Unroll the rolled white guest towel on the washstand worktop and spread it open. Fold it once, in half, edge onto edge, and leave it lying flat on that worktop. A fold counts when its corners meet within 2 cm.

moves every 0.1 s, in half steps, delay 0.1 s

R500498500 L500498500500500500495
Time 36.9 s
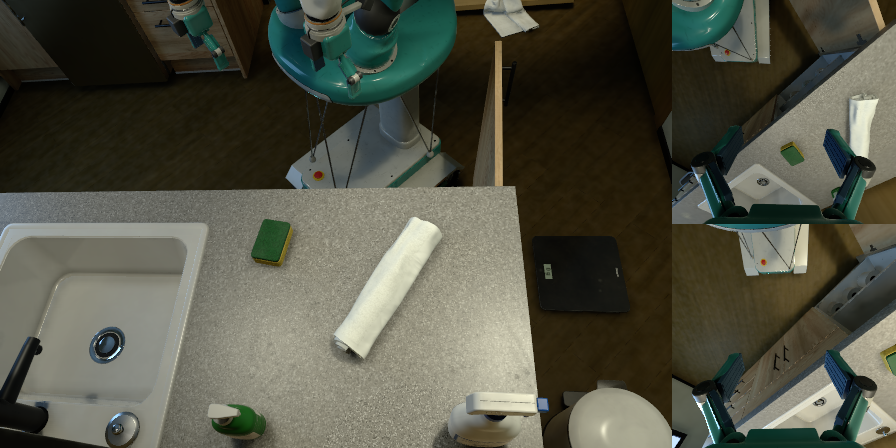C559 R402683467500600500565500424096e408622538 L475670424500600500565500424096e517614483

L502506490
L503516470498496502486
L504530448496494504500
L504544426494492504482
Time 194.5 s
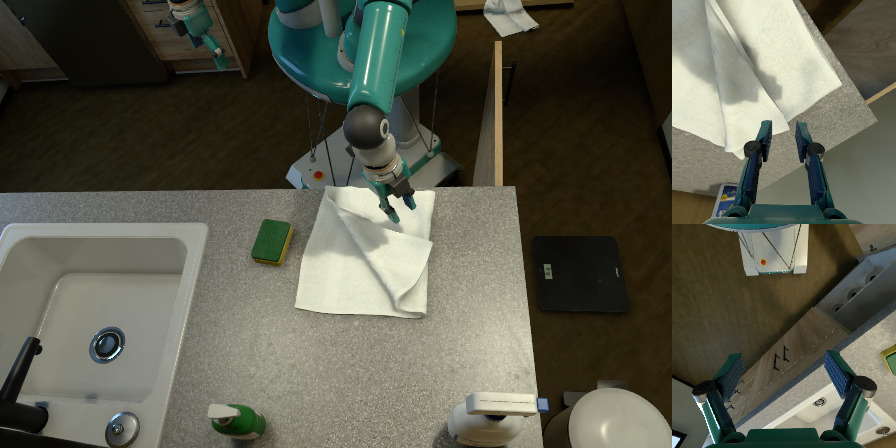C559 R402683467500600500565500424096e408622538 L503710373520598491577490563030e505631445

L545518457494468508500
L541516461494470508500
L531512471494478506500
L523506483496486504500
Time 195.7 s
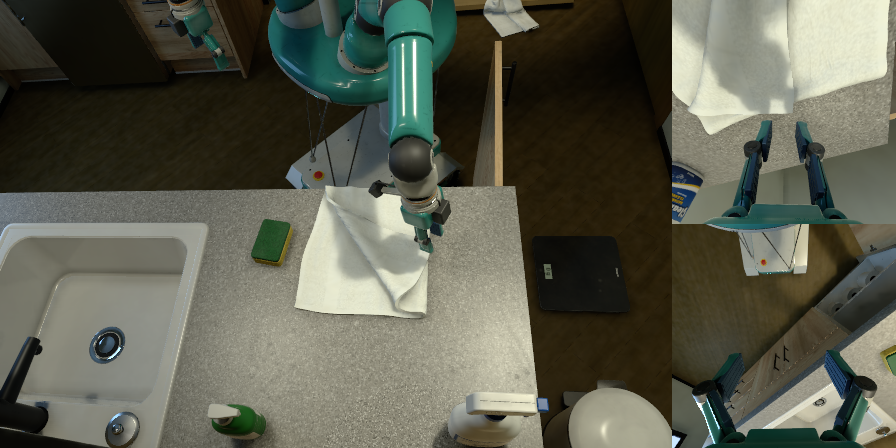C559 R402683467500600500565500424096e408622538 L514718362514599491553500585030e509641436

L492534510502496502500
L490534508
L492526506502498502500
L494518504
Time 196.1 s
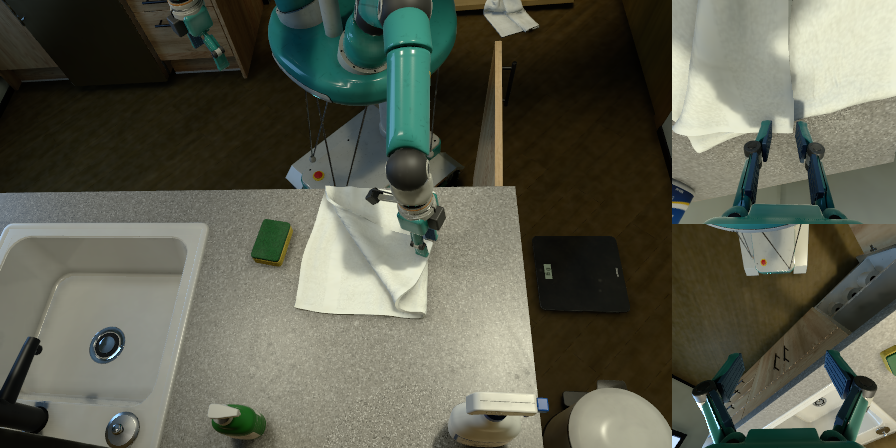C559 R402683467500600500565500424096e408622538 L512726363513599492551500586030e509643435

L498508502500500502500
hold
hold
L500498502500500500490
L500498502500500500490
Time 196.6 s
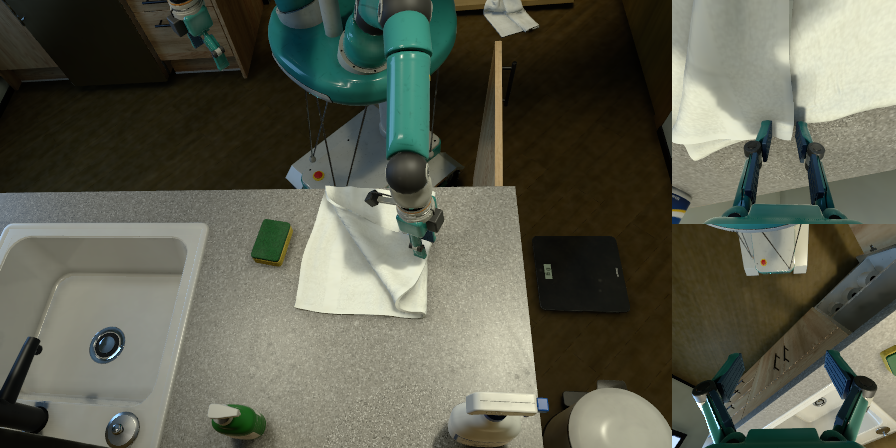C559 R402683467500600500565500424096e408622538 L512728364512599493551500586030e509644435

L500498500500500500490
L502498500500500500490
L502498500500500500490
L502498502500500500490
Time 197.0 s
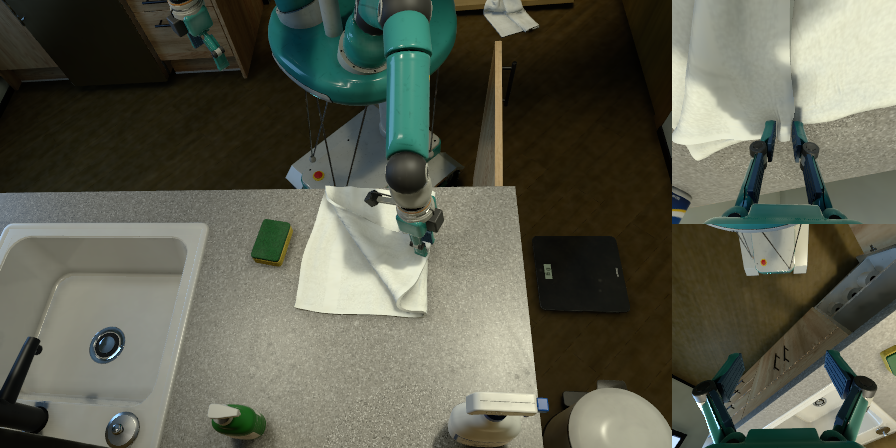C559 R402683467500600500565500424096e408622538 L512728363512599492551500586020e509643435

L502498502500500500493
L500498500500500500494
L500498500500500500495
hold
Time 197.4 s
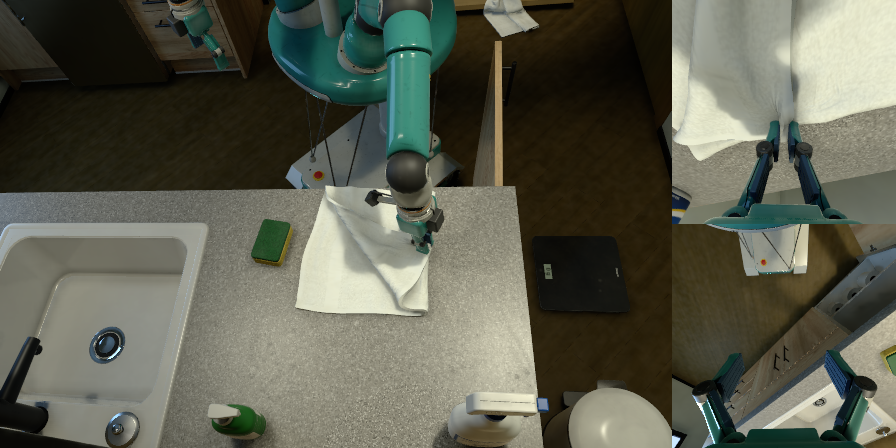C559 R402683467500600500565500424096e408622538 L512728364512599492551500586009e509643435

hold
hold
L496486500500504500500
L492474498500508500500
L490466498500508500500
